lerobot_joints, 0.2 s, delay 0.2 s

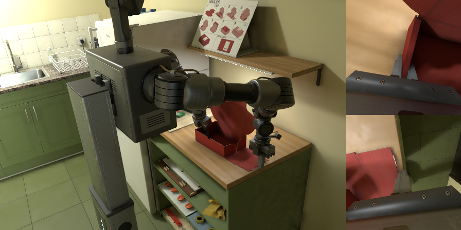R joints 80 22 -124 79 -52 -3 -31, 533 -231 12, 0 0 -100, 2 -100 0, 0. L joints 77 19 -119 92 -53 -27 -18, 525 157 22, 26 0 -97, 2 -100 0, 9. Torso joints 895. Base. Camera -369 -975 843, 47 77 -43, 83 -55 -8
{"right_j1.pos": 80.2, "right_j2.pos": 21.6, "right_j3.pos": -123.7, "right_j4.pos": 79.3, "right_j5.pos": -52.1, "right_j6.pos": -2.6, "right_j7.pos": -31.5, "right_grip.pos": 0, "left_j1.pos": 77.4, "left_j2.pos": 18.6, "left_j3.pos": -118.5, "left_j4.pos": 91.9, "left_j5.pos": -52.7, "left_j6.pos": -27.3, "left_j7.pos": -18.2, "left_grip.pos": 8, "t1.pos": 895.3, "forward.pos": 0.0, "left.pos": 0.0, "turn_left.pos": 0.0}

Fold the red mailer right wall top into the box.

{"right_j1.pos": 80.3, "right_j2.pos": 20.8, "right_j3.pos": -123.3, "right_j4.pos": 79.1, "right_j5.pos": -52.6, "right_j6.pos": -2.5, "right_j7.pos": -30.8, "right_grip.pos": 0, "left_j1.pos": 77.0, "left_j2.pos": 18.8, "left_j3.pos": -118.7, "left_j4.pos": 91.4, "left_j5.pos": -52.3, "left_j6.pos": -27.1, "left_j7.pos": -18.7, "left_grip.pos": 5, "t1.pos": 894.9, "forward.pos": 0.0, "left.pos": 0.0, "turn_left.pos": 0.0}
